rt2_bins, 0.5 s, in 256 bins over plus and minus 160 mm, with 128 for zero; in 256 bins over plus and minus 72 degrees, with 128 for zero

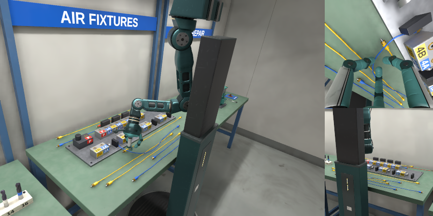R 189 166 51, 4 -10 -99, 40 -91 10, 22, tips 0 -19 152, 17 10 152, -16 9 153. Base. Camera -421 887 730, 48 -78 -41, -82 -57 12

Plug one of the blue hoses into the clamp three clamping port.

0 129 129 112 128 128 129 217 128 128 128 128 128 128 128 128 128 128 128 128
